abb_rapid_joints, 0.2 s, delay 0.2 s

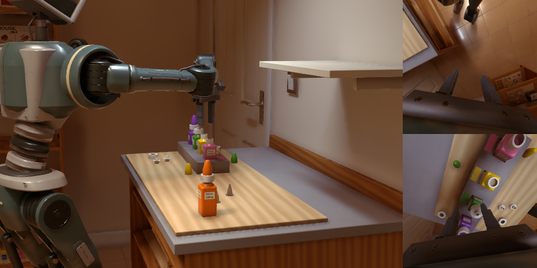R joints 85 33 -78 74 -97 97 129, 563 -201 1013, 1 1 -100, -100 -2 -1, 48. L joints 79 64 -62 122 -85 108 -106, 373 271 1066, 1 0 -100, -29 96 0, 52. Torso joints 426. Base. Camera -931 -1433 1320, 75 63 -18, 64 -77 0
T_ROB_R: MoveAbsJ [85.1,32.5,-77.8,73.8,-96.7,97.4,129.1], vmax, fine, tool0;
T_ROB_R: g_MoveTo 48.3;
T_ROB_L: MoveAbsJ [78.5,64.1,-61.6,121.7,-85.2,107.6,-106.3], vmax, fine, tool0;
T_ROB_L: g_MoveTo 52.0;
Set_torso [425.7];
Set_base [0.0,0.0,0.0];

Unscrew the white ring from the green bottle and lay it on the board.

T_ROB_R: MoveAbsJ [85.7,32.1,-79.5,77.8,-95.6,97.2,155.0], vmax, fine, tool0;
T_ROB_L: MoveAbsJ [78.7,64.0,-61.5,121.6,-85.0,107.8,-106.2], vmax, fine, tool0;
Set_torso [424.2];
